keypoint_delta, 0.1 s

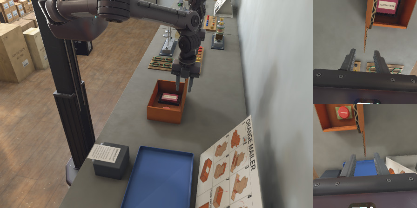R 122 598 869, -2 100 1, 98 2 -21, 40. L 195 596 1212, -2 100 0, -98 -2 20, 40. Base. Camera 851, 1 62 79, 100 -1 0

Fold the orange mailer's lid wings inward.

R500507501499501500499501500 L500508501499500499499500499 B500500500
